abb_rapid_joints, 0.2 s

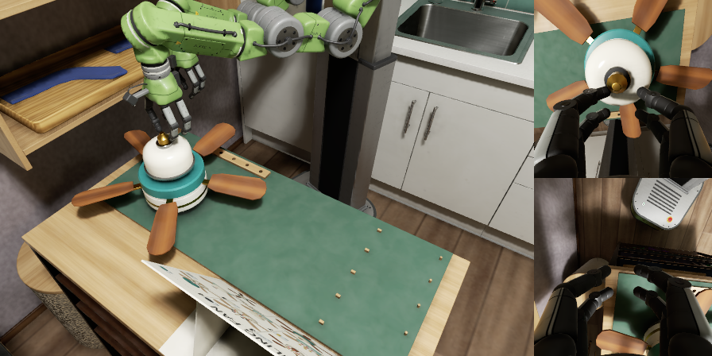R joints -6 -23 80 60 108 162 -3, 462 -156 138, 0 0 -100, -45 89 0, 31, tips 18 -24 146, 18 23 146, -18 23 146, -18 -23 146. L joints -10 33 58 20 123 144 -128, 632 104 218, 0 0 -100, 16 -99 0, 36, tips 18 27 147, 18 -25 146, -18 -27 147, -18 27 147. Torso joints 751. Base. Camera 888 878 786, -41 -59 -69, -81 59 -3
T_ROB_R: MoveAbsJ [-6.3,-23.0,80.3,60.1,107.7,161.9,-2.9], vmax, fine, tool0;
T_ROB_R: g_MoveTo 31.1;
T_ROB_R: Set_thumb [18.2,-23.8,146.3];
T_ROB_R: Set_index [18.4,23.3,146.1];
T_ROB_R: Set_middle [-18.4,23.1,146.1];
T_ROB_R: Set_ring [-18.4,-23.0,146.1];
T_ROB_L: MoveAbsJ [-9.6,33.2,57.7,20.2,122.9,144.4,-128.4], vmax, fine, tool0;
T_ROB_L: g_MoveTo 35.7;
T_ROB_L: Set_thumb [18.5,26.7,146.9];
T_ROB_L: Set_index [18.4,-25.0,146.3];
T_ROB_L: Set_middle [-18.4,-26.7,146.9];
T_ROB_L: Set_ring [-18.4,26.7,146.8];
Set_torso [750.9];
Set_base [0.0,0.0,0.0];

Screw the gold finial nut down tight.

T_ROB_R: MoveAbsJ [-6.3,-22.9,80.3,60.1,107.7,161.9,-2.9], vmax, fine, tool0;
T_ROB_R: g_MoveTo 31.2;
T_ROB_R: Set_thumb [18.2,-23.9,146.2];
T_ROB_R: Set_index [18.4,23.4,146.1];
T_ROB_R: Set_middle [-18.4,22.8,146.2];
T_ROB_R: Set_ring [-18.4,-23.1,146.0];
T_ROB_L: MoveAbsJ [-9.2,34.1,56.6,20.1,123.3,143.8,-128.5], vmax, fine, tool0;
T_ROB_L: g_MoveTo 33.3;
T_ROB_L: Set_thumb [18.5,24.8,146.9];
T_ROB_L: Set_index [18.4,-24.1,146.2];
T_ROB_L: Set_middle [-18.4,-24.8,146.9];
T_ROB_L: Set_ring [-18.4,25.3,146.8];
Set_base [0.1,0.1,0.0];
